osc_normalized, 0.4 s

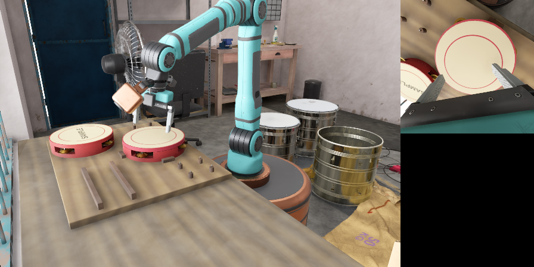R 606 167 109, 11 -13 -99, -65 74 -17, 110. Camera 931 1053 424, -47 -81 -35, -87 50 0

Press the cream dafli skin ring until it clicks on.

[-0.008, 0.009, -0.141, 0.104, 0.100, -0.002, -1.00]
